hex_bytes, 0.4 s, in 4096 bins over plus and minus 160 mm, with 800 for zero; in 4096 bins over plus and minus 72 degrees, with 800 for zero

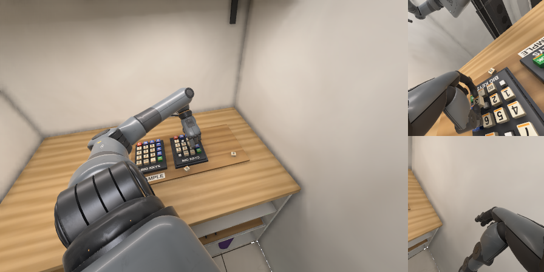R 340 199 133, 0 100 0, 77 0 64, 96, tips 17 -13 122, 29 106 123, 6 107 125, -18 107 121. L -56 542 545, 11 99 3, -48 2 87, 7, tips 17 -29 108, 25 -60 110, 6 -45 63, -14 -43 56. Base. Head 50 42. Camera 607, 0 67 75, 100 0 0

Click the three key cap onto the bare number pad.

80080080080080080000080080080080080080080080080080080080081A7F98397F6808828FFF800800800800800800800800800800800800800800800800800
